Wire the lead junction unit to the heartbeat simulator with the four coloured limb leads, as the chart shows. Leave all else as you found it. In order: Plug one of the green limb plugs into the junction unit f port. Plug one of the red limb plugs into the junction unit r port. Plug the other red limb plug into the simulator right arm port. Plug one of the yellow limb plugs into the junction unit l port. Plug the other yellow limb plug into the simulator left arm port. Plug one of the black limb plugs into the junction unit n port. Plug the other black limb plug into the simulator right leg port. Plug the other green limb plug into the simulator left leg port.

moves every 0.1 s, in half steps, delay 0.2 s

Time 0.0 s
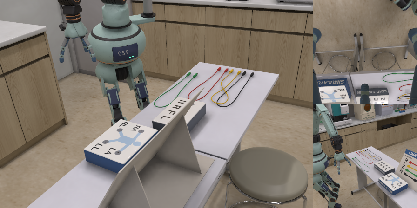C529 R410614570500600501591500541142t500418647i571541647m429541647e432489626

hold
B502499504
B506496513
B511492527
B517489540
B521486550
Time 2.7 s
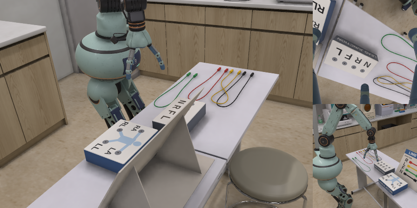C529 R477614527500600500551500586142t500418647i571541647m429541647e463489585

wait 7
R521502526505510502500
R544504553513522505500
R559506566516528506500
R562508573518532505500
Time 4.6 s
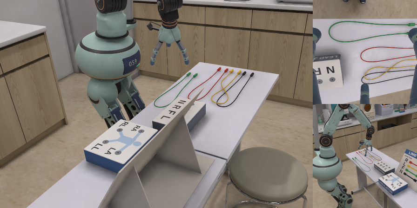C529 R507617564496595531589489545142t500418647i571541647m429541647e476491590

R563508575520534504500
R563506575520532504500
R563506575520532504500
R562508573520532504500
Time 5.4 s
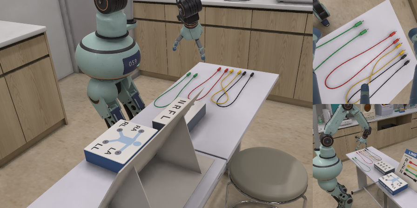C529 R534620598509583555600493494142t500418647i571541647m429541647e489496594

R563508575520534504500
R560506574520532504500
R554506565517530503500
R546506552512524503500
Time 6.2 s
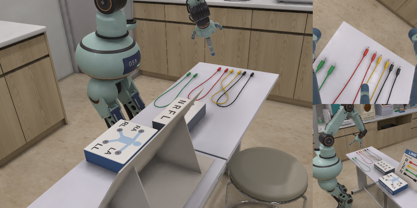C529 R556622625526571565590506457142t500418647i571541647m429541647e501502601

R496508495502510505500t500506500i495497500m505497500
R490514492504520514500t500512500i490494500m510494500
R487518491505526520500t500511500i490494500m510494500
R485520491507528521500t500509499i491495499m509495499
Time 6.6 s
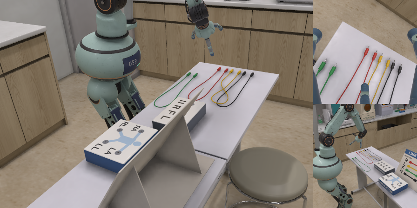C529 R555623624528571564587510452141t500422647i568539647m432539647e501502600

R484522490507530521500t500506500i491495500m509495500
R482522490506530522500t500505500i490495500m510495500
R484522490506530522500t500506500i490494500m510494500
R484522490506530522500t500507500i490494500m510494500
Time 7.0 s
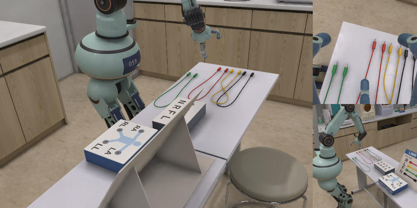C529 R552628622530573562572525435114t500434647i556532647m444532647e501503599

R484522490507530521500t500508500i490494500m510494500
R484520490506532522500t500508500i490494499m510494499
R482520490506532522500t500508500i490494496m510494496
R484520490506530522500t500508500i490494491m510494491
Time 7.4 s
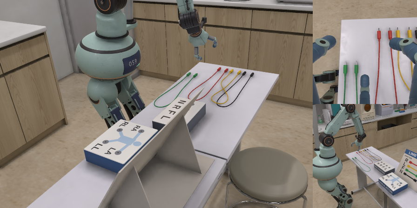C529 R548633620532575558550539422090t500442647i544525647m456525647e502504597

R484522490507530521500t500509500i488493487m512493487
R484522490507530521500t500511497i490494490m510494490
R484522490506530522500t500512492i490495494m510495494
R485520491506530522500t500512489i491495498m509495498
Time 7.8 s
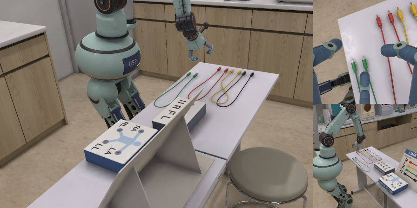C529 R545638617532578554523549416061t500452647i529517636m471517636e502505595

R485522491506530522500t500512489i490494499m510494499
R485522491506530522500t500510493i495497500m505497500
R484522490507530521500t500508497i496497500m504497500
R484524490507530521500t500506499i498499500m502499500
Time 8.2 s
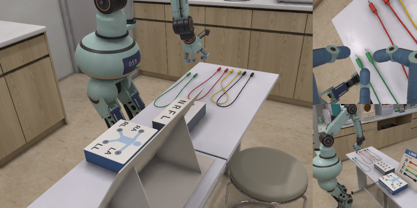C529 R542642615531581550494555416034t500468635i519511633m481511633e503507594

R484536494506532523500t500505500i498499500m502499500
R487550500506530522500t500504500
R494560505505520515500t500503499i498499499m502499499
R498562510502512508500t500506497i494496496m506496496
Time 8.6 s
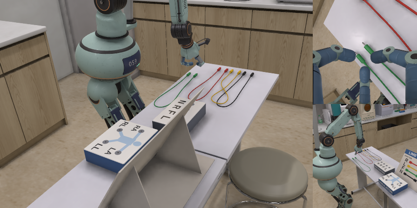C529 R538650613529583548466555424024t500476633i516509633m484509633e505511592

R499540507t500502499i498499499m502499499
Rt500505498i494497497m506497497
R500500500500500500500t500500501i501501501m499501501
Rt500501501i503502502m497502502
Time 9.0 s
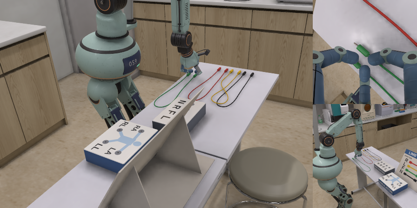C529 R538660615528584547457554428016t500481631i512507631m488507631e512521590

R500500500t500500502
R499502503
R498516510m498501501
R496530515
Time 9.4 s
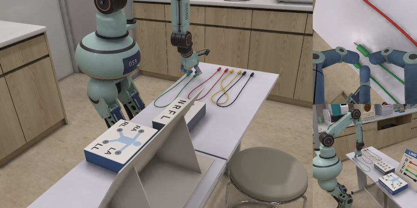C529 R537660615528584547457554428018t500482632i514508632m486508632e512521590

R498534514
R500530509
R500522504
R501514502t500505500i496498500m504497500
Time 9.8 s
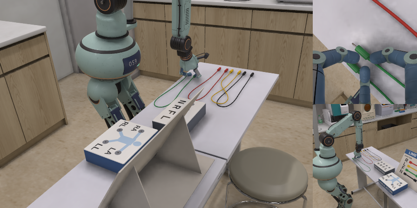C529 R537667618528584547457554428019t500482633i515509632m484509633e516527590

R503510501
R503508501t500505500i496497500
R503510501t500499500i496497500m505499500
Rt500499500i496497500m505499500
